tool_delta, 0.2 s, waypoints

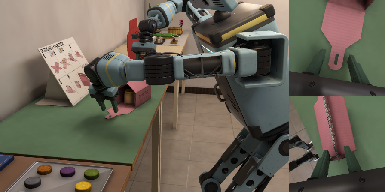R -17 361 1658, -16 91 -38, -91 1 42, 33. L -145 480 1385, 19 90 39, 91 -1 -42, 50. Base. Camera 517, 0 29 96, 100 0 0

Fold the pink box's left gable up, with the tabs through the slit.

R499501502500500500492 L495500507500500500500 B500500500
